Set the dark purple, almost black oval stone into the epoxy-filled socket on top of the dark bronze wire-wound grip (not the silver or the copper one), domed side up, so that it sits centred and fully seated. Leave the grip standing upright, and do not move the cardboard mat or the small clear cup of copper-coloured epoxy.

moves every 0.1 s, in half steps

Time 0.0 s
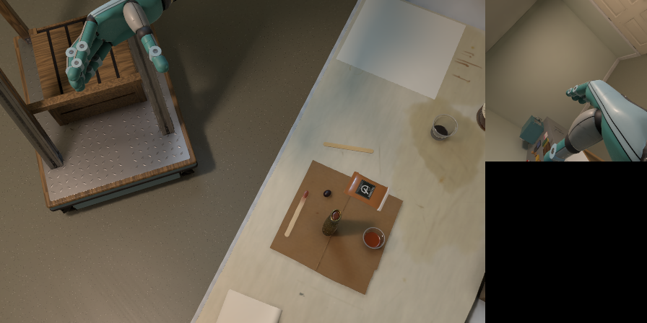C569 R454656344514502401401497486096t515488623i521606624m504606625r487607622l472604602e420589430

R498498501
Rm500498500
Ri498500500m500481499r500489501l500498501
Ri496500500m500456485r500458494l502476507
Ri495500500m502444462r502436467l506446496
Rm502458456r503448447l507438468
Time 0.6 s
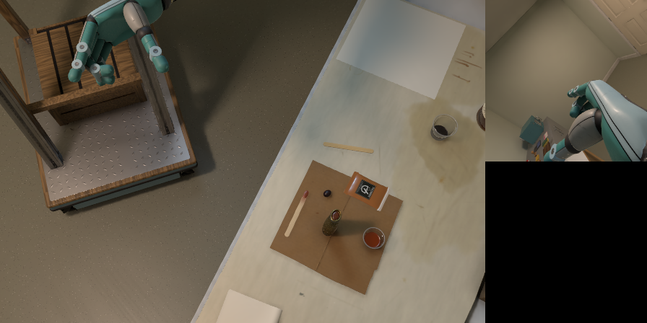C569 R454656344514502401401497486077t515488623i517605624m505553600r488551604l476564606e420589430

Ri498500500m502481468r502475456l504461454
Rl502488462
Rm500499494l500500484
Rm500500495r500501495l501500495
R498502501
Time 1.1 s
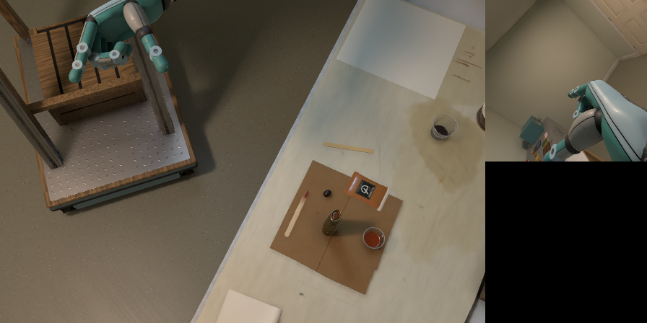C569 R454656344514502401401497486072t515488623i516605624m506543575r490540568l479538561e420589430

R498510501e500512496
R498524501l500501499e499524494
R497538499e497538490
R497550499e501548490
R499562498e506556487
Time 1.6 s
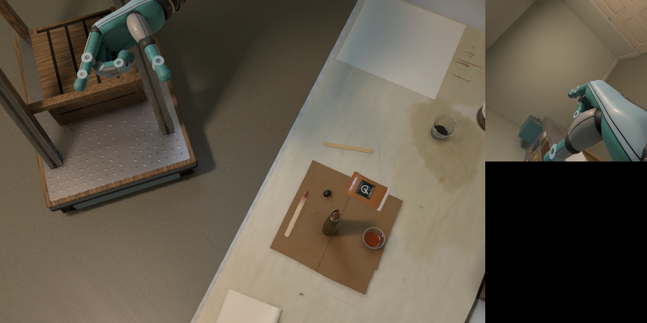C569 R454663344514502401401497486072t515488623i516605624m506543574r490540566l479539560e420594429

R500562500e506556490
R498562501e506556490
R498552501e499552491
R498552501e499552491
R498550501e499552491
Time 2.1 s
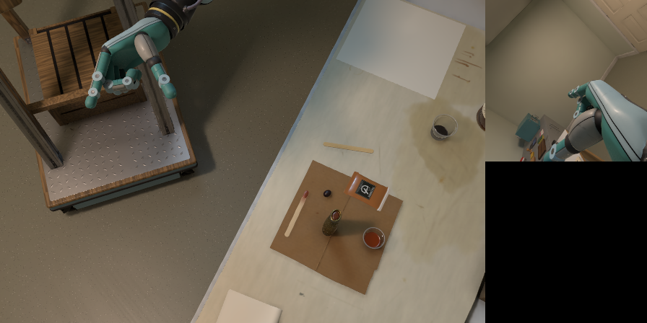C569 R454676344514502401401497486072t515488623i516605624m506543574r490540566l479539560e421605427

R498554501e499552491
R498554501e499552491
R498554501e499552491
R498552501e499552491
R499550503e498550492
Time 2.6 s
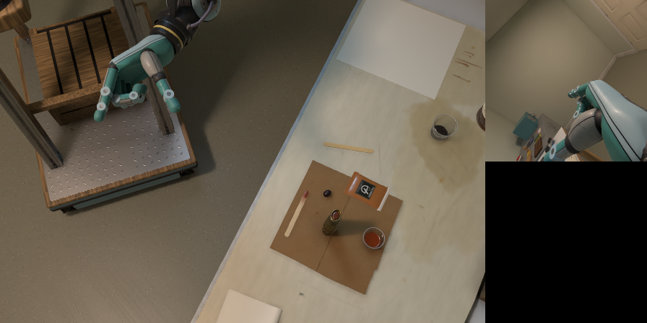C569 R454686343514502401401497486072t515488623i516605624m506543574r490540566l479539560e421616425

R498550504e498550492
R497552502e499550491
R497550502e499550491
R498548501e499550491
R499542503e493546492
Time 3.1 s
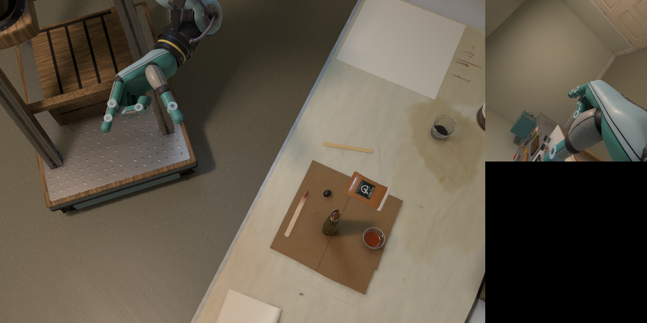C569 R454697344514502401401497486072t515488623i516605624m506543574r490540566l479539560e421626423

R499532503e490538492
R498518504
hold
hold
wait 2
Re505504513
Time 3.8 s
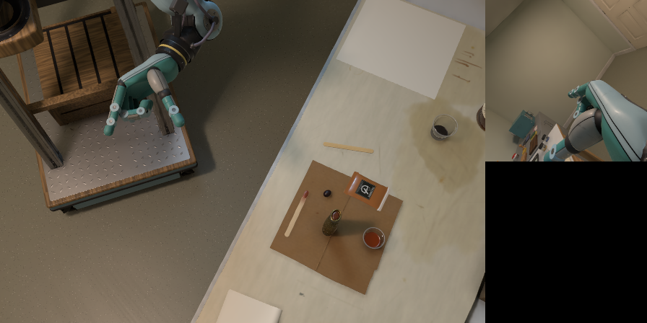C569 R454701344514502401401497486072t515488623i516605624m506543574r490540566l479539560e420631422

Re509506532
R498500501e515508545
Re516508551
Re518510554
Re517512557
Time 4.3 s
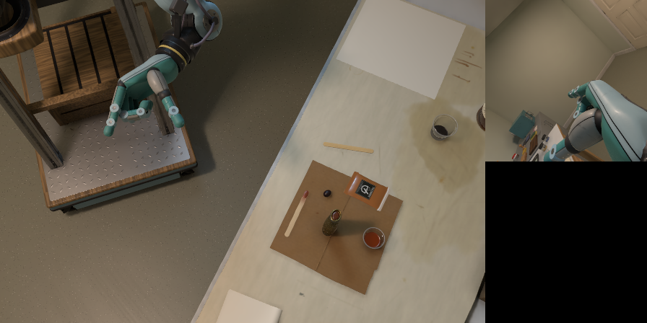C569 R454701344514502401401497486072t515488623i516605624m506543574r490540566l479539560e422632430

Rt500501500i500499500e516514555
R501498502500498500500t500504501i500496501
R504500502502492499500t500507501i500493501
R510504501504484500500t500510501i500491501e489492513
R515508498507474500500t500511501i500490501
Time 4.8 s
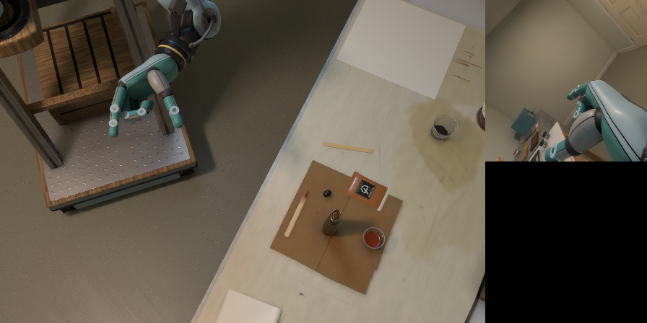C569 R455702344517502401401497483064t515493624i516600625m506543574r490540566l479539560e424633437

R522512498511466503500t500510498i499490496
R527514498511458503500t500510493i500489491
R531516498514454504500t500511486i500490486
R533520497515452505500t501510484i501491486
R536520497515452505500t501509488i501491491
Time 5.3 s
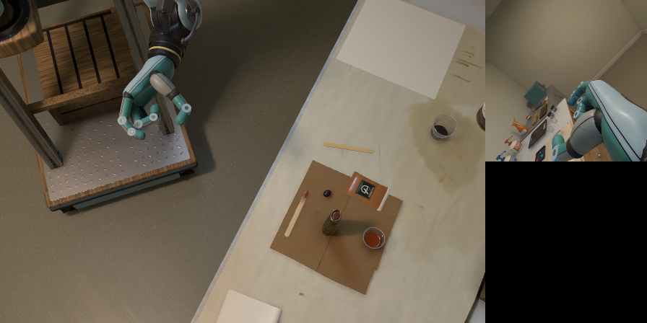C569 R462705343545511411411497455034t516513612i516580612m506543574r490540566l479539560e418629437

R536522497514452508500t501509494i501490496
R538522498514452508500t501510498i501491499
R540524497513452511500t500505500i500495500
R542526496513452511500i501497500
R544526495513452513500i500499500
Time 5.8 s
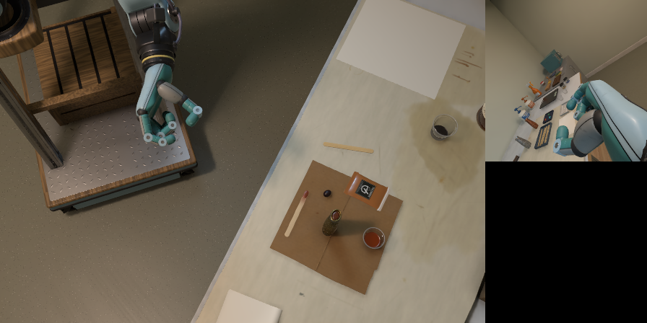C569 R471710343568521430429498430018t517523607i517569608m506543574r490540566l479539560e412626434

R546528496514454515500
R551530496512454516500t500501500
R557534494513454518500t500502499i500497499r500500499
R561538494512456521500t500501500i500499500r500500499
R570542493513458525500t500501500i500501500r501500500
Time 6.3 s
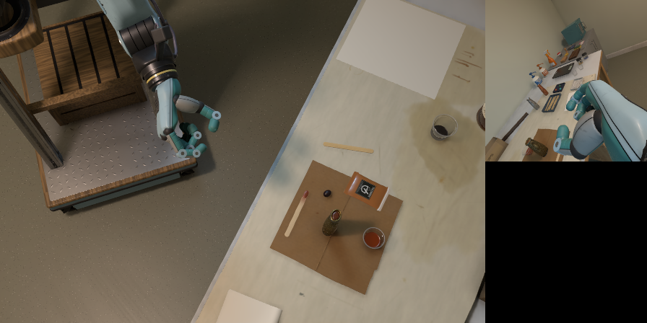C569 R483718343584536461458499409016t517525606i517567607m506543574r490540566l479539560e412625427

R580548494510460529500i500501500r500500501
R592558494510468533500
R604568494511478538500
R612576497512490540500e600572536
R612580497511500542500
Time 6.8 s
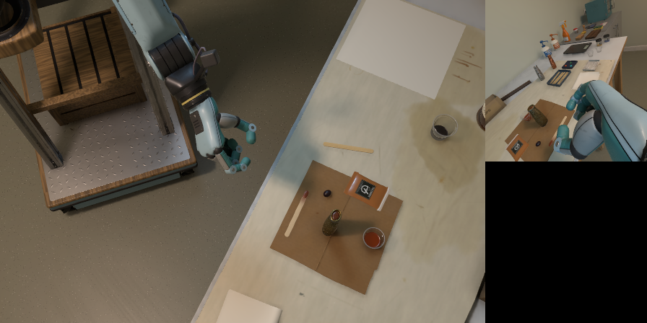C569 R502732342579558481477500403016t517525607i517568607m506543574r490540567l479539560e423633425

R598572500510506536500
R578556503507510528500
R565540503505510520500r500500499e618682660
R560530507504510519500e602698644
R561534506506514518500e587710609
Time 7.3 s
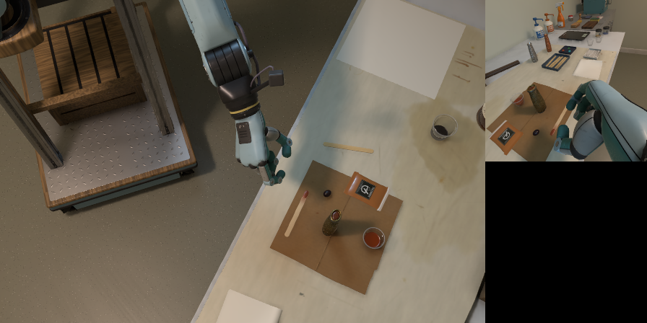C569 R517745341565574482472501404016t517525607i517568607m506543574r490540566l479539560e449664451

R564544502507524524500e574718566
R564556499508532525500
R563560497511538526500
R555560495512540523500
R549558492509540520500
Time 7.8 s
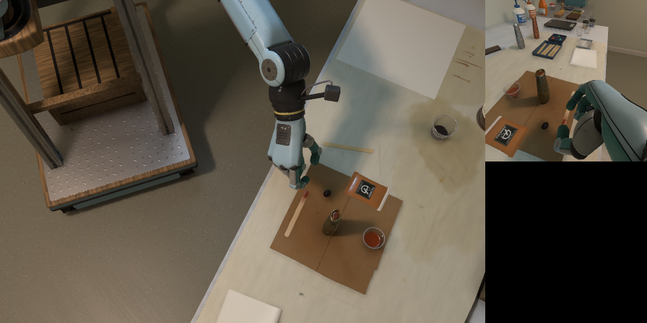C569 R532757341546585476452501412016t517525607i517568607m506543574r490540566l479539560e461703455

R541556490506532515500
R535556489505520509500
R529552490
R520540491
R512526493
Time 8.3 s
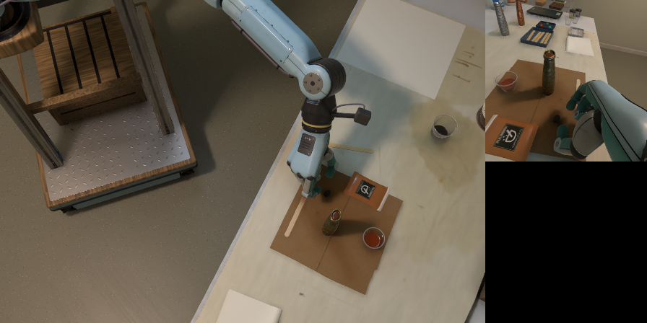C569 R539769339536589473440500420016t517525607i517568607m506543574r490540566l479539560e464717441

hold
hold
hold
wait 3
R497494502
R497492502
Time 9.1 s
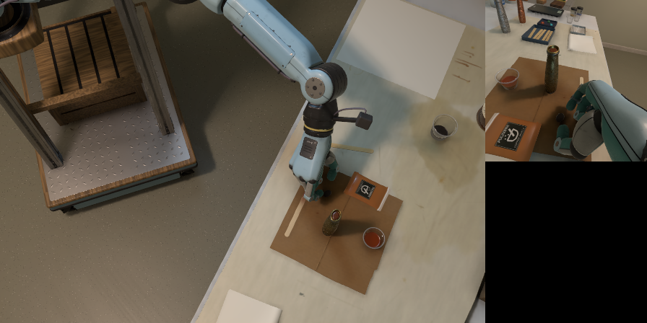C569 R540770338536589473440500420016t517525607i517568607m506543574r490540566l479539560e464718439

hold
hold
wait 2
R499498498
R500500496
R502502492
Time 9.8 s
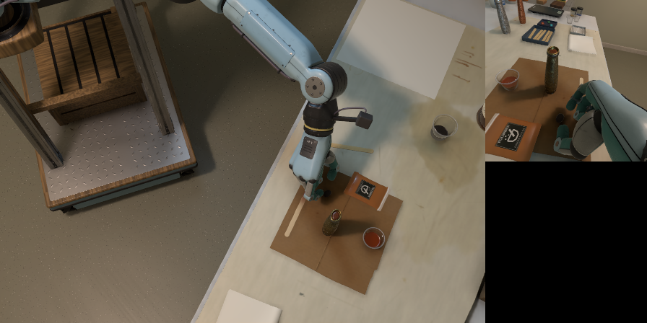C569 R540770338536589473440500420016t517525607i517568607m506543574r490540566l479539560e464717439

R502504492
R502504492
R502506492
R502506492
R500506493
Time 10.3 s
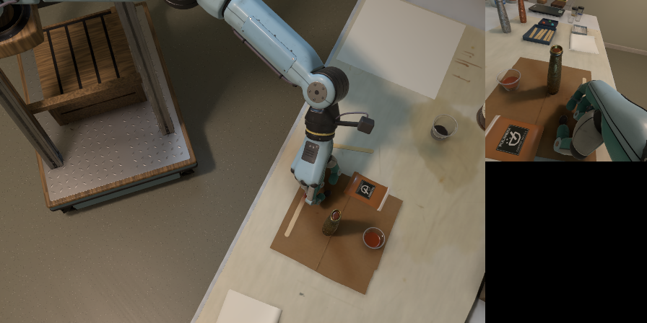C569 R541772336536589473440500420016t517525607i517568607m506543574r490540566l479539560e464719436

R500506496
R501508497
R499510498
R499510498
R497508499
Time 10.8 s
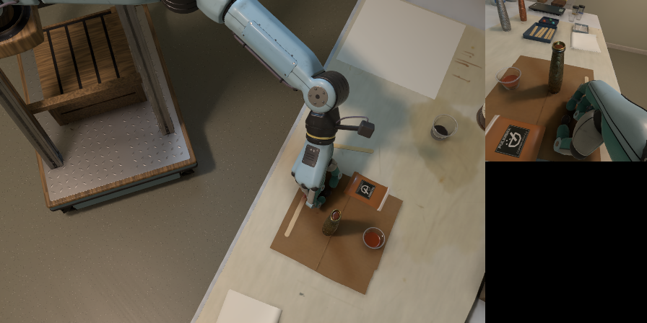C569 R541774335536589473440500420016t517525607i517568607m506543574r490540566l479539560e464720435

R497506499
R497506499
R498504501
R498504501
R498504501
R498506501t501500500
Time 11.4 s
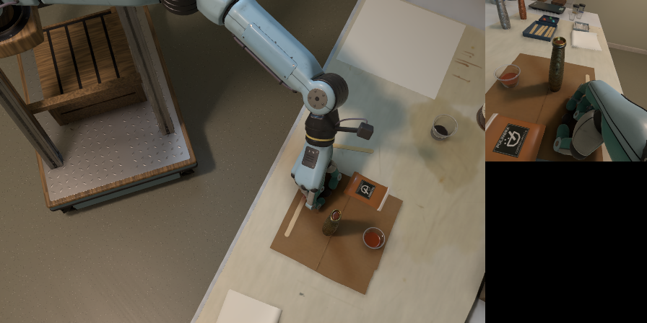C569 R541776335536589473440500420016t517525606i517568607m506543574r490540566l479539560e464721435

R498496501
hold
Rt500500501
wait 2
Rt499501500
Rt500504500i500497500
Rt500505500i500495501
R497498499
Ri501495500
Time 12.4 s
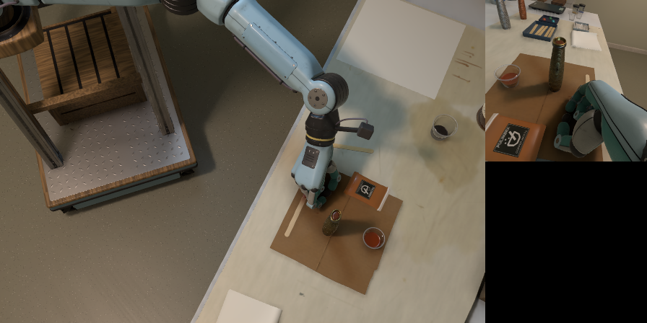C569 R541775335536589473440500420010t518530607i517565608m506543574r490540566l479539560e464721435

Ri501494500
Rt500502500
Rt500503500i500495500
Rt500500499i500499499
Rt500502498i500497498m500500498r500500498l500500498
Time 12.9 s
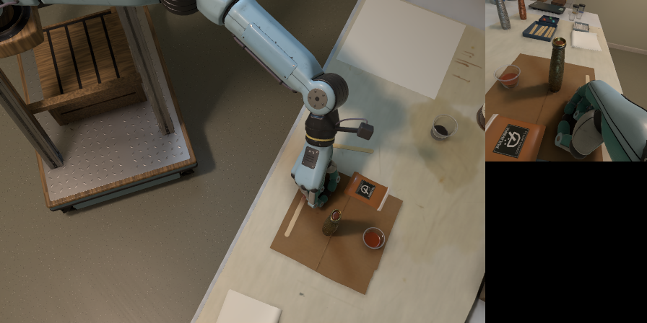C569 R541775335536589473440500420006t518531607i518560609m506543574r490540566l479539560e464721435

Ri501496497m500500497r500500497
Rt500503499m500500497l501500497
Rt500501499i501497499m500500497r500500497
Rm500500497l501501498
Rr500501498l500501498
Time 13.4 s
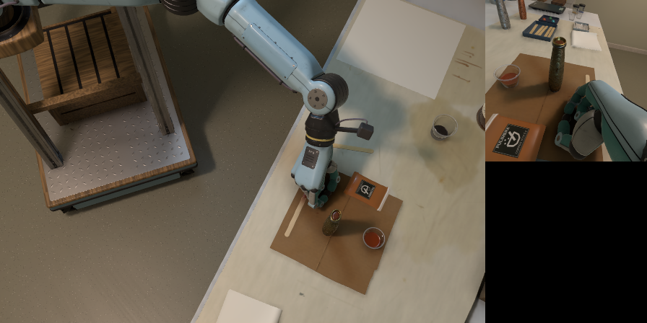C569 R541776335536589473440500420005t518532606i519560608m506543569r490540562l479540556e464721435

Ri500497499
hold
R498496501
R498492501
R498484501
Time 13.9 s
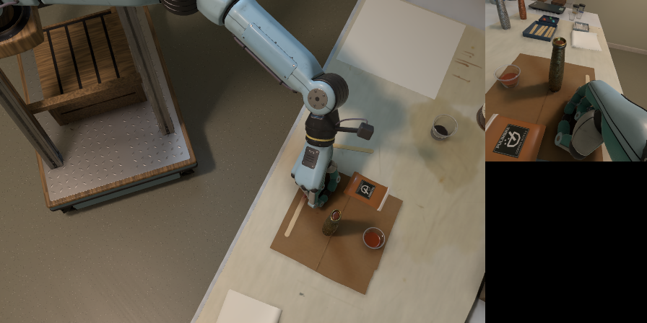C569 R541775335536589473440500420005t518531606i518560608m506543568r490541561l479540555e464721435

R498470501
R498456501
R497436499
R496420498500498500500
R494406494499488498500
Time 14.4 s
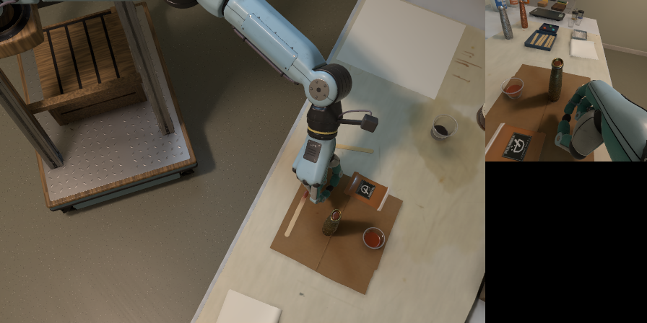C569 R541764335536589473440500420005t518531606i518560608m506543568r490541561l479540555e464716435

R491402489499476498500
R489406481500466500500
R485416471498460501500
R481434456498458501500
R477452442497458499500
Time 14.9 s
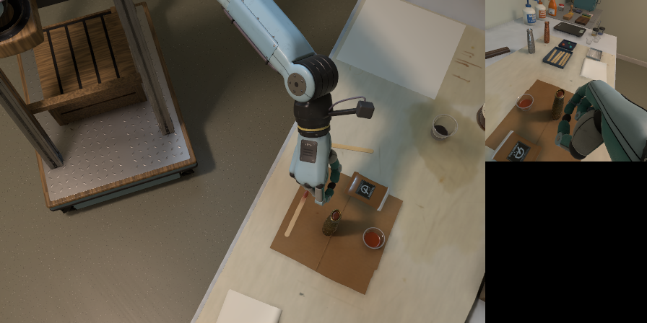C569 R539748330542589483462500407005t518531606i518559608m506543568r490541561l479540555e463700438

R474472432499464498500
R475488434499470498500
R478500448500480500500
R485504463500488500500
R491502480
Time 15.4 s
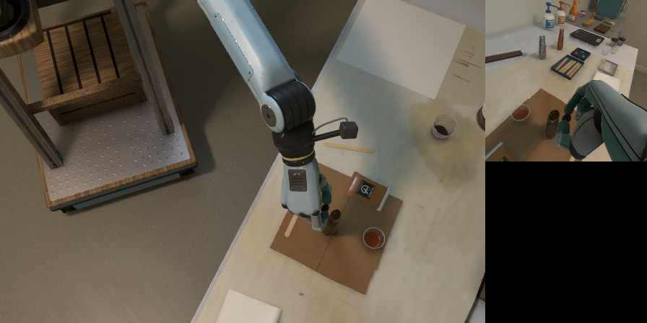C569 R535746318544589490479500402005t518531606i518559608m506543568r490541561l479540555e461689429

R495500491
hold
hold
hold
R503496501499498498500
R509496499
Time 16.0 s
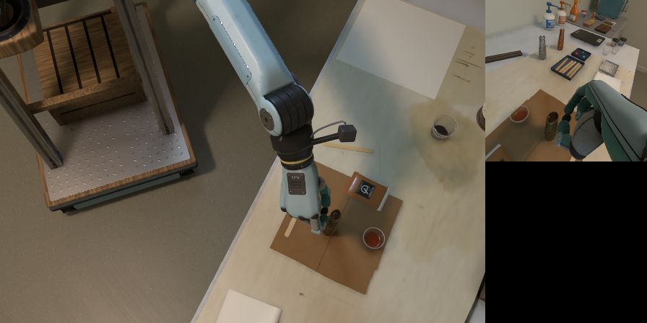C569 R535747317545589491480500402005t518531606i518559608m506543568r490541561l479540555e460689428

R517498497500494500500
R523500496500492500500
R523502496
R521504497500494500500
R514508496
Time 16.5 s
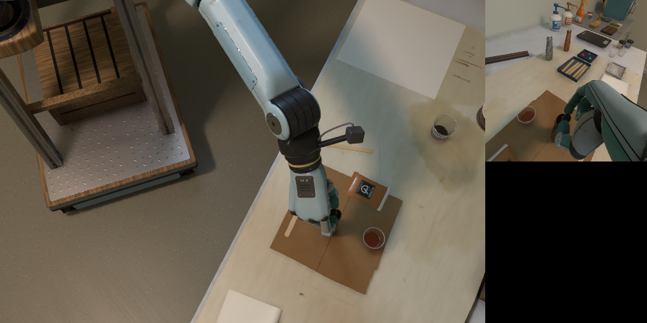C569 R540747317545589492484500401005t518531606i518559608m506543568r490541561l479540555e461691424

R508508498
R504506502
R501504502
hold
hold
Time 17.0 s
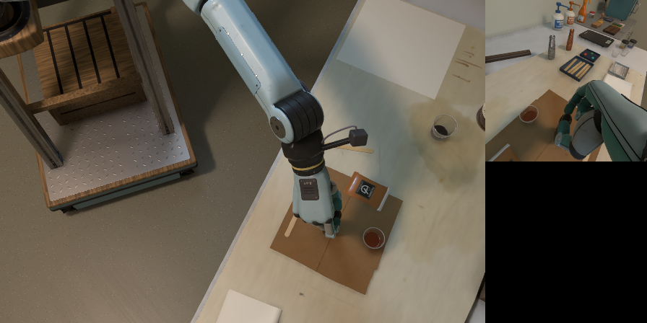C569 R541749316545589493485500401005t518531606i518559608m506543568r490541561l479540555e461692423

hold
hold
Rt499501500i500498499
Rt501500500i500499500
Rt500499500i500501500
hold
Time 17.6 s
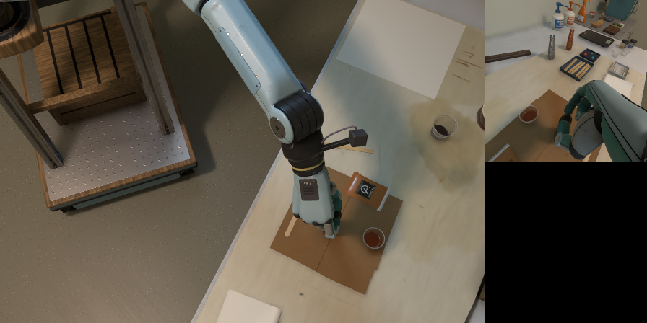C569 R541749316545589493485500401006t518531606i518560608m506543568r490541561l479540555e461692423

Rt500498500i500502500
Rt499497500i499505500m500500502r500500502l500500501
Rl500499503
Rt499499500m500500504r500499503
R498492501m500500502r500500502l501499503
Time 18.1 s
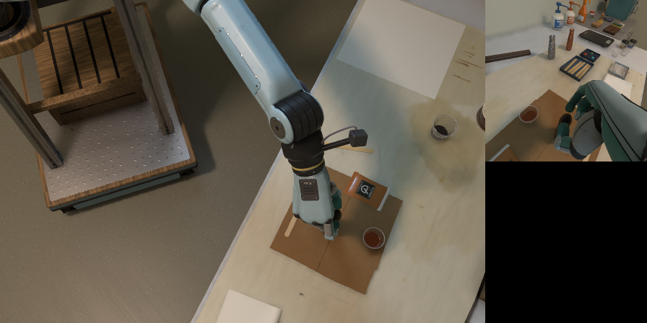C569 R541749316545589493485500401011t517528606i517565608m506543571r490540563l478540557e461692423

R498486501t500501500m500500502r500500502l500500502
R499482503t500503500i500496500m500500503r500500502l500500502
R498482504t501505500i501495500
R498484504t500505500i501495500
Ri501494500
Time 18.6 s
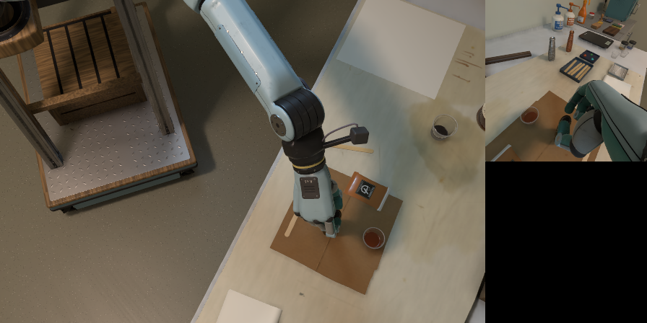C569 R541747316545589493485500401006t518531606i518562608m506543574r490540566l478539560e461691423

Ri501494500
R498496501t500501500i500494500
Rt500502500i500494499
Rt500503500i500495499
Rt500503500
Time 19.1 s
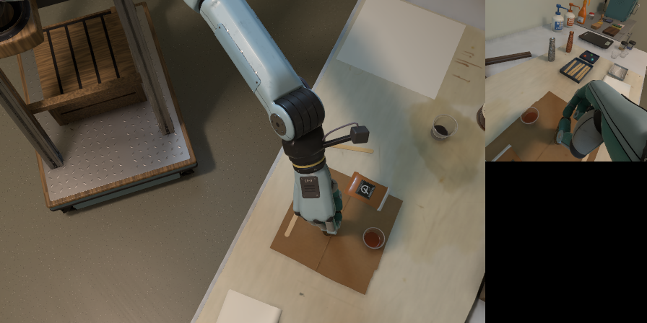C569 R541747316545589493485500401000t517535606i519553608m506543574r490540566l478539560e461691423

Rt500504500
Ri500499500
R498500501t500504500
R498504501t500505500
R498506501t500502499i500498499m500501500
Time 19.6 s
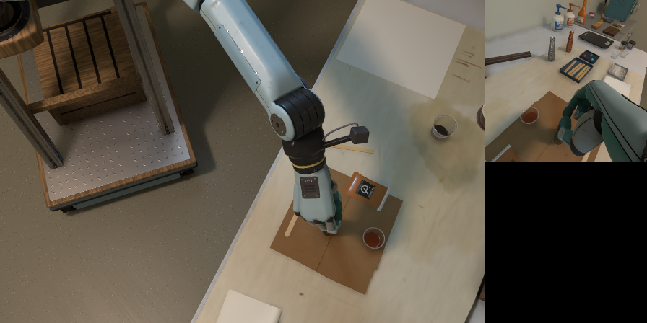C569 R541747316545589493485500401000t517540607i519552608m506543574r490540566l478539560e461691423

R498506501t501502498i501497498m500500498r500500498l501500498
R497506502m500500497r500500497
R497506502m500500497l501500497
R497506502t500502499m500500497r500501498
R498496501i500497499m500500497r500501498l500500498
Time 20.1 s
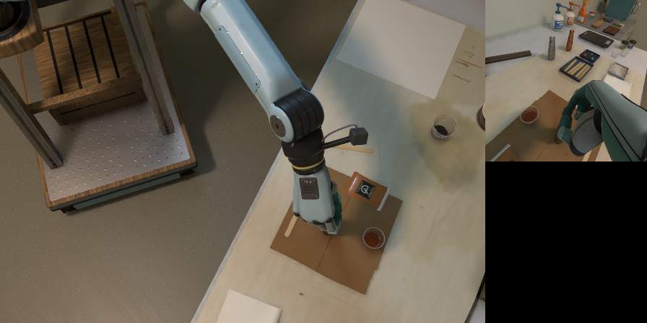C569 R541748316545589493485500401000t518540606i520551608m506543571r490540563l479539557e461692423

R498496501t499503499i500496498l500501498
Rt500506498i501494497m500500497r500501498
Rt500506497i501494496m500500497r500500497l500501498
Rm500500497r500500497l500500498
Rt500505497m500500497r499500497l500501498
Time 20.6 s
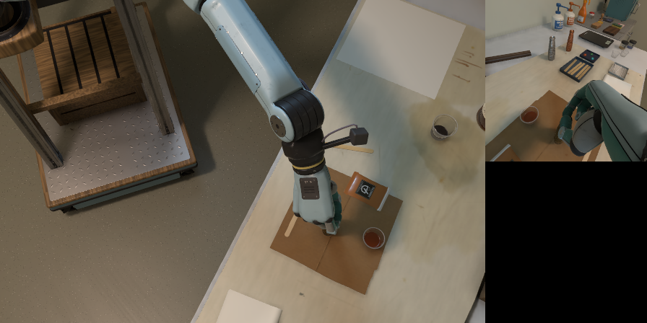C569 R541748316545589493485500401000t518540606i519551608m506543566r490541559l479541554e461692423

Rt500504497i501495497m500500497r499501497l500501498
R498492501t500501499i501498499m500501498l500501498
R497484502m500501500r500501500l501500500
R490468503500500496500t500497503i500503502m500500502r500500501
R482450506498500492500t498487507i497518508m500500506r500500504l501498503
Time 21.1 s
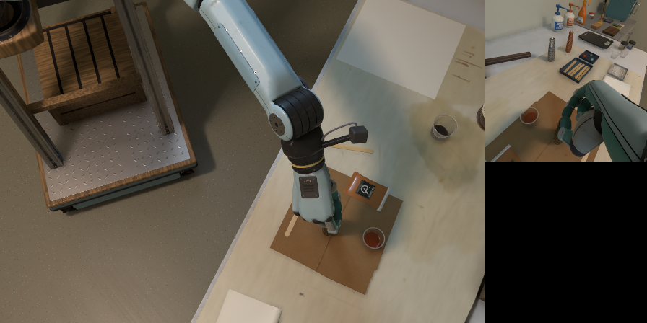C569 R540745317546589493485500401000t517538607i520553609m506544565r490542558l479541553e461691423

R471436506496500481500t497474511i496529509m500499509r500499507l501498506
R456430508495500473500t496474508i496531507r500499506
R442432509495500464500t498481504i498519503m500500505r500500504l500499504
R434440511494500459500t499490501r500500502
R435458508495502464500t500496501r500500502l500500501
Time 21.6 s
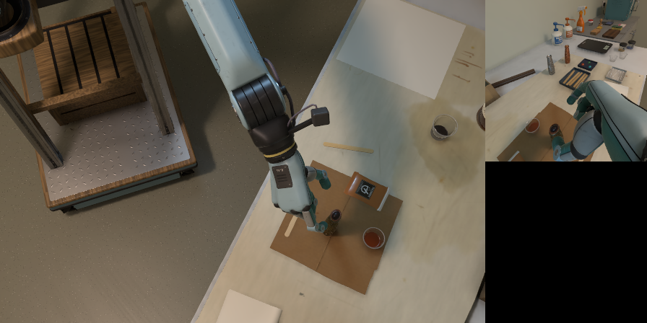C569 R532732318564576490485500401041t514509617i515586618m506543574r490541565l479539559e453670428

R441470507495502473500l500500501
R451480508498502480500t501500500e388368394
R459472510497500483500e384390387
R468468512496500486500e403420406
R478470513497498488500e428448438
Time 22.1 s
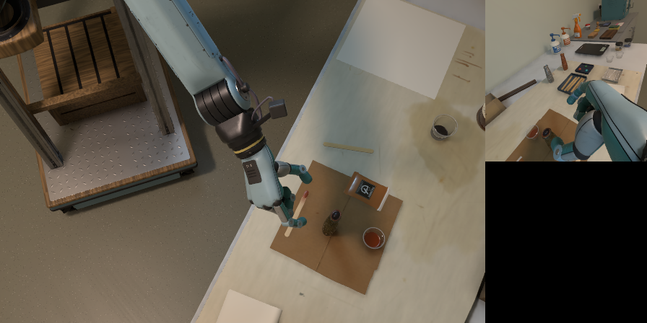C569 R524728318573567488484500401042t515508617i515586618m506544574r490541566l479539560e432644410

R487480510
R494490506500498496500
hold
hold
hold
